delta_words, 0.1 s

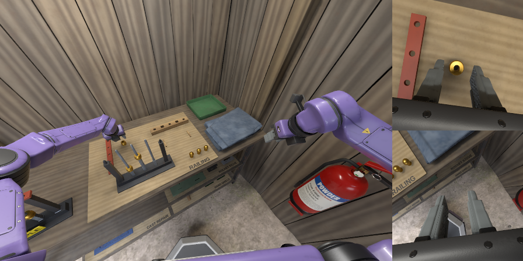R 285 369 318, -4 90 42, 100 0 8, 32. L -461 598 518, -22 89 39, 87 0 49, 41. Base. Head -5 46. Camera 684, 0 72 70, 100 0 0

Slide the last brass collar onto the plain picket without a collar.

R right 0 L down 5 away 1 tipaway 0 B500500500 E500500
